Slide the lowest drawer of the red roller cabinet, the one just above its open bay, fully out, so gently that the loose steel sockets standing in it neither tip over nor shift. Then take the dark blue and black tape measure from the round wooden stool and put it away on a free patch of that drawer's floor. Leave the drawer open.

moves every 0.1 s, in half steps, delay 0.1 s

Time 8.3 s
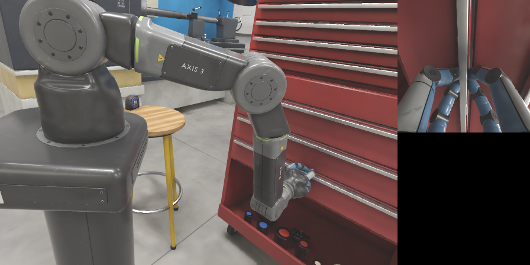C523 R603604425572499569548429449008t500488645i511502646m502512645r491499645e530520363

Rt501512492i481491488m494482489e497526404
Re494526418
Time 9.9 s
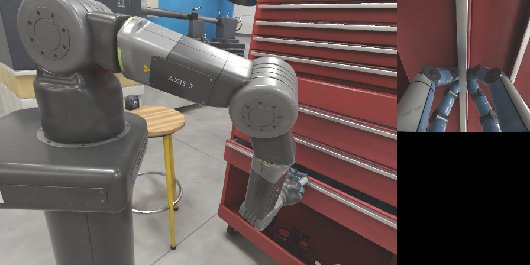C523 R592604414572499570549429449008t500488645i511501646m501511645r491499645e529520341

R435502435e493484451
R431502431e490486448
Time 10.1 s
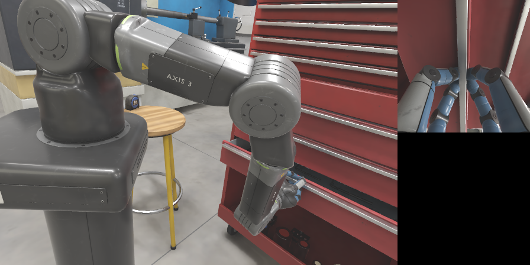C523 R587604410572499570549429449008t500488645i511501646m501511645r491499645e528519338

R428502428
R425502425t501514492m492484490
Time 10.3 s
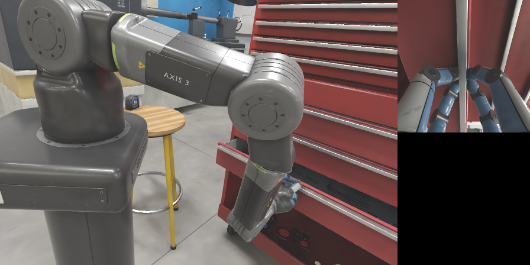C523 R582604404572499570549429449008t500488645i511501645m501511645r491499645e527518333

R423502424
R423502424
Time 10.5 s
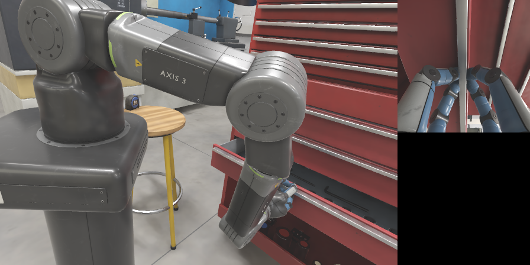C523 R576604399572499570549429449008t500488645i511501645m501511645r491499645e526517330

R423502424
R425502425t501514492m492484491r517510489
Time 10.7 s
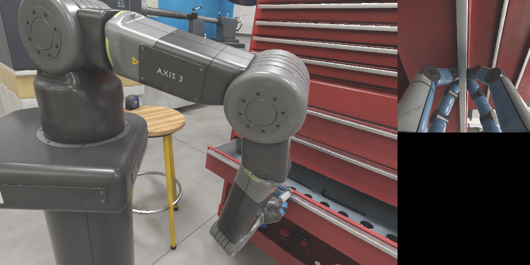C523 R572604395572499570549429449008t500488645i511501645m501511645r491499645e526516328

R426502427
R429502429e481496456
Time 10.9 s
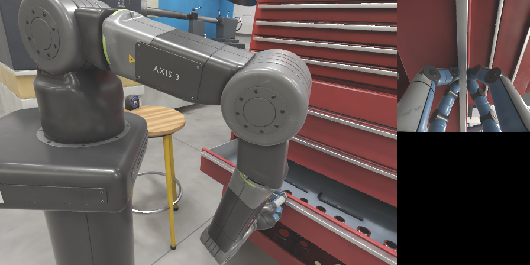C523 R565604388572499570549429449008t500488645i511501645m501511645r491499645e524515324

R432502432
R436502437
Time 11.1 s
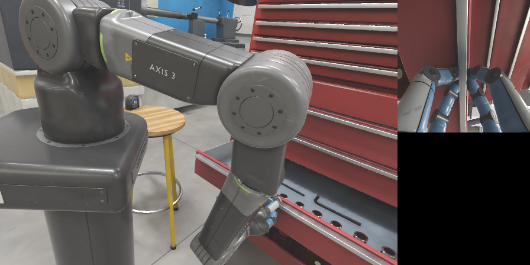C523 R560604383572499570549429449008t500488645i511501645m501511645r491499645e523515321

R442502442
R448502448
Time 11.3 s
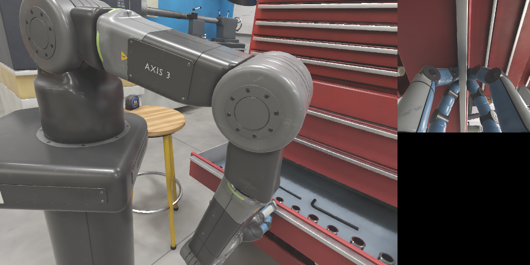C523 R555604378572499570549429449008t500488645i511501645m501512645r491499645e521515318

R453502453
R459502459
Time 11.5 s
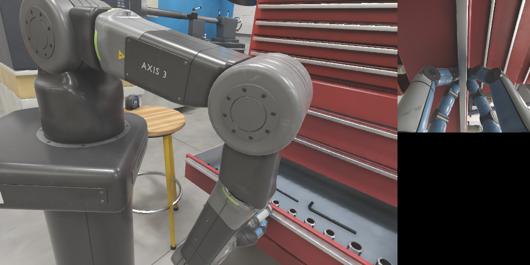C523 R552604376572499570549429449008t500488645i511501645m501511645r491499645e521515317

R465502465t501514492m491484491r518511489
R470502470
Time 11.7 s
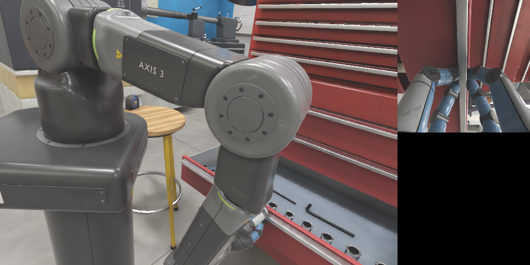C523 R548604372572499570549429449008t500488645i511502645m501512645r491499645e520516315

R476502476
R480502480
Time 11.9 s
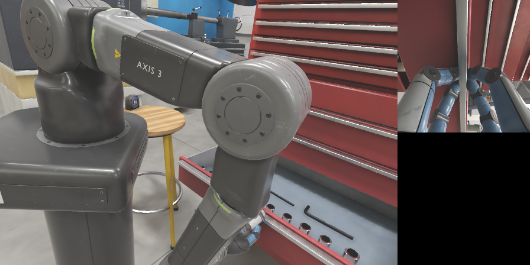C523 R546604370572499570549429449008t500488645i511502646m501512645r491499645e519516314

R483502486t501514492i481488488m490483490r518511488
R486502489t501514492
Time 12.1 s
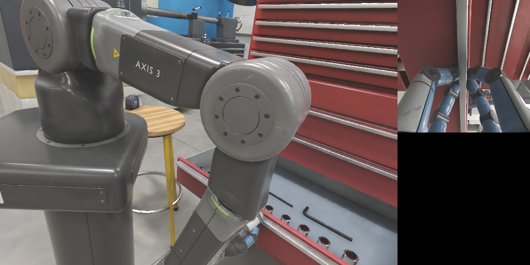C523 R545604369572499570549429449008t500488645i511502646m501512645r491499645e519516313

R490502490t501514492
Rt501514492
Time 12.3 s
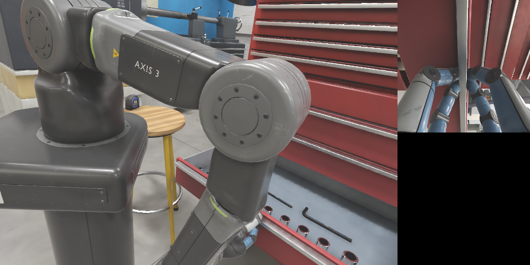C523 R545604368572499570548429449008t500488645i511502645m501512645r491499645e519516313

Rt501514492
Rt501514492
Rt501514492
Rt501514492
Rt501514492
Rt501511494i485494492m496487493r514505491
Rt500504498i495497498m497496498r505503498
Rt500499500i501500500m500501500r499500500
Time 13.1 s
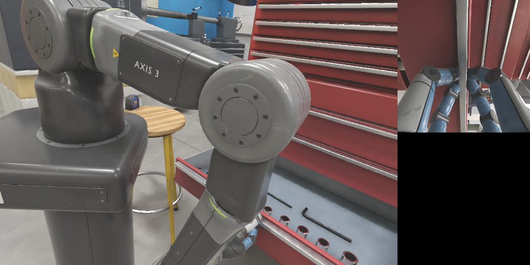C523 R544604368572499570549429449009t500487646i511502646m502512645r491499646e519516313

R497500500t500499500
Rt500498499i501499499m499501499r499501499
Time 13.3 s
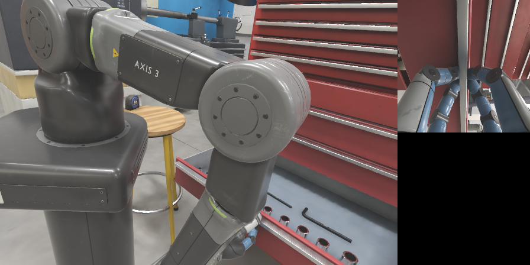C523 R544604368572500570549429449012t500486646i513503646m502514646r489499646e519516313

R501500501t500498499i502499499m499502499r498501499
R501500501t500494500i507498500m498506500r493501500
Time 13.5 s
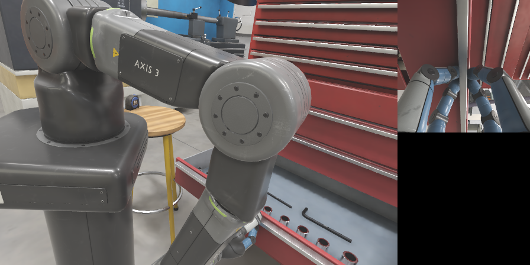C523 R544604368572500570549429449014t500484645i514503646m502515645r488499646e519516313

R500500500t500487501i514497501m498513501r484501500
Rt500483501i519498501m498518501r479501501
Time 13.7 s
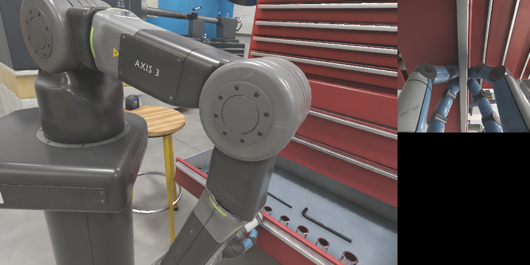C523 R544604368572500570549429449025t500478646i519501646m501520646r482499646e519516313

R499500499t500483501i520499501m499519501r480501501
R496500496t500483500i518500500m500518500r481500500
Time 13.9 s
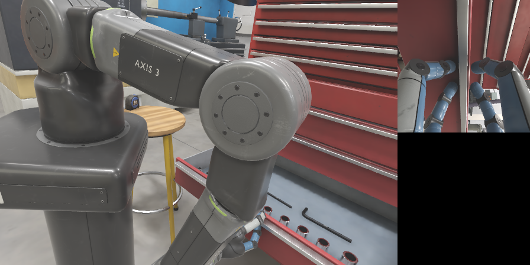C523 R544604368572500570549429449049t500467646i532500647m500532646r469500646e519516313

R487498484t500483500i517500500m500518500r482500500
R477494472t500483500i517500500m500518500r481500500
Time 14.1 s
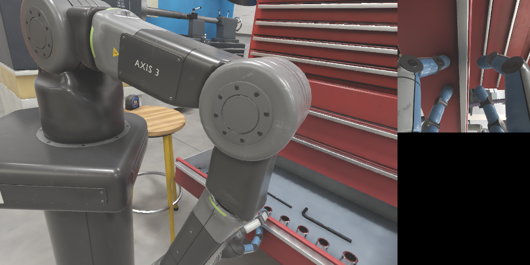C523 R544604368572500570549429449065t500459647i540500647m500540646r461500646e519516313

R469480449496498501500t500486500i516500500m500516500r484500500
R469460432490494504500
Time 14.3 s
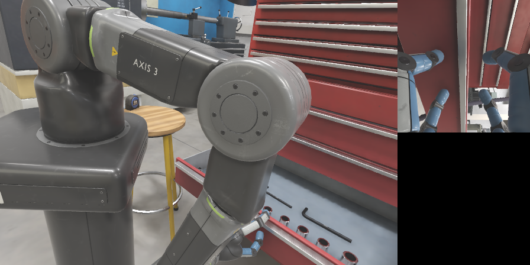C523 R541603365572501570549429450091t500446647i552500647m500553647r447500647e518515312

R490428431480490509500e501382493
R517402446470484513500
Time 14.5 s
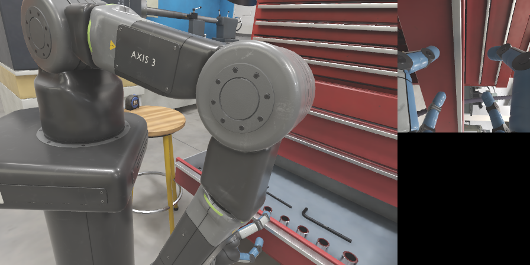C523 R539599359570505571552428454099t500442647i557500647m500557646r443500646e518508310

R542388483465482518500
R555388521462480521500
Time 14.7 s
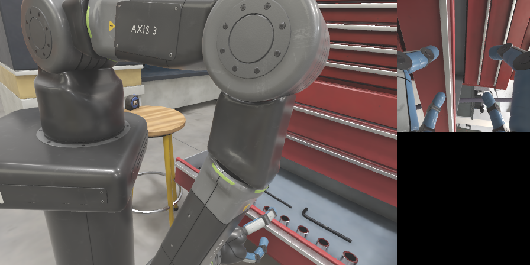C523 R541591356566515573557427463100t500442647i558500647m500558646r442500646e519492314

R555398563460480526500
R548410596460482526500
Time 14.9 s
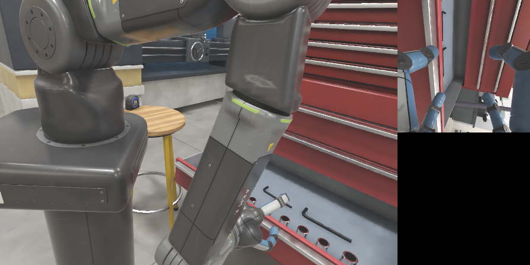C523 R545584358562524575562427471100t500442647i558500647m500558646r442500646e519484318

R534426622462484527500
R517440636462486527500
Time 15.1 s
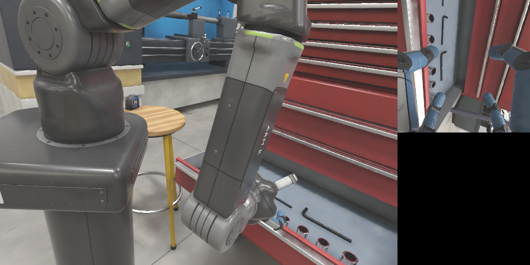C523 R549577368555540574570431485100t500442647i558500647m500558646r442500646e516461334

R500454644463486528500
R483466647463488526500
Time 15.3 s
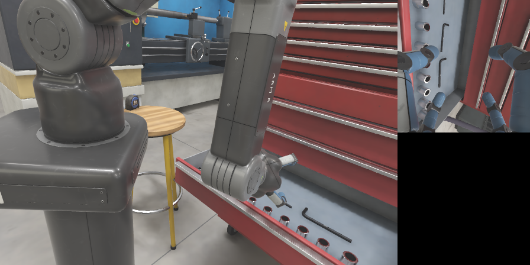C523 R550573379548551571576435495100t500442647i558500647m500558646r442500646e511451346

R471476649465490524500
R461484647463492523500
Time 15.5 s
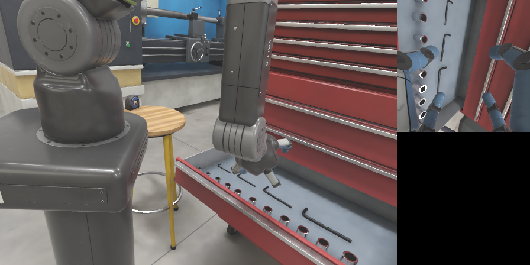C523 R549571391542561567580441503100t500442647i558500647m500558646r442500646e505443355

R452488644465492521500
R445490643466494517500
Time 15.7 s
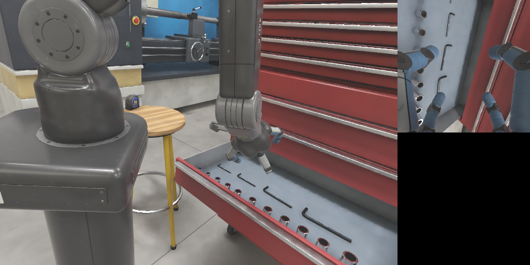C523 R546570402537569562584447510100t500442647i558500647m500558646r442500646e499438362

R437492640466496514500
R431492637469496511500
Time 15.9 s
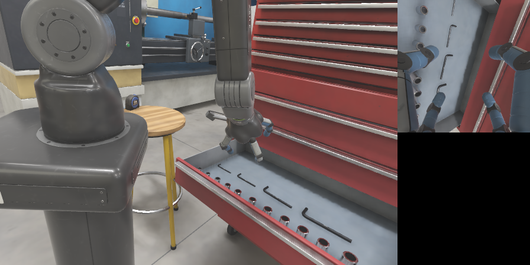C523 R541570413533576556586451516100t500442647i558500647m500558646r442500646e493435368

R427490636470498510500
R423490632473498507500
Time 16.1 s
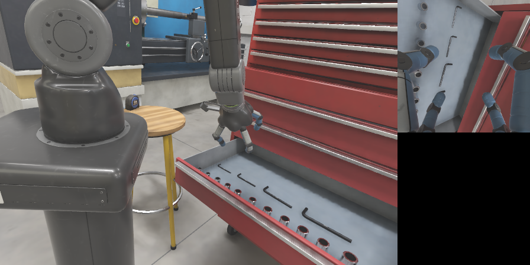C523 R536569424530582549587456521100t500442647i558500647m500558646r442500646e488434374

R421486628477500506500
R418486622480500503500
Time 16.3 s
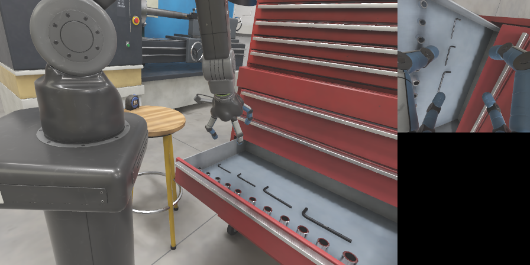C523 R530569434528585544588459524100t500442647i558500647m500558646r442500646e483433379

R418482613484500501500
R417482609486500500500
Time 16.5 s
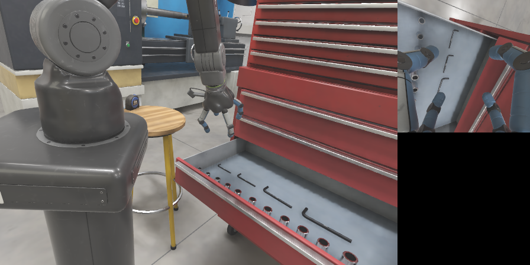C523 R524568444528588539588461526100t500442647i558500647m500558646r442500646e477433385

R414480606489500500500
R407480608489500500500
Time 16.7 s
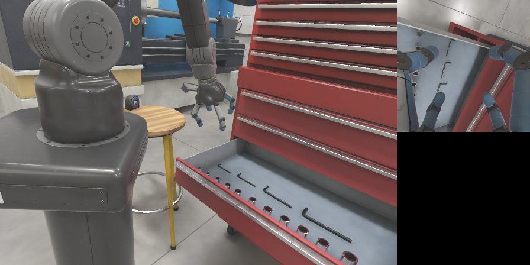C523 R517566452527589536588462527100t500442647i558500647m500558646r442500646e471433391

R398476608492500500500
R391474606492500500500
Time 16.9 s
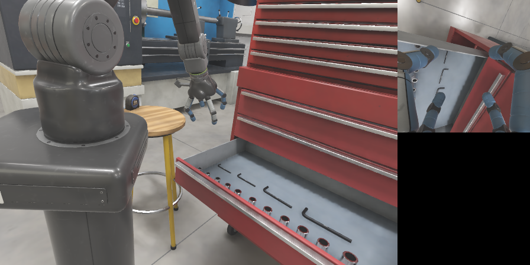C523 R510564461527590534589463528100t500442647i558500647m500558646r442500646e464433395

R387474602
R386474598496500501500
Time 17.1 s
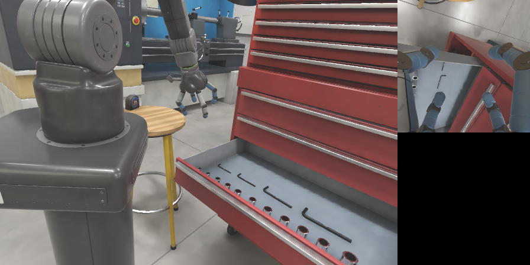C523 R502562469527591532589464528100t500442647i558500647m500558646r442500646e457434398

R383472595
R380472589499500501500
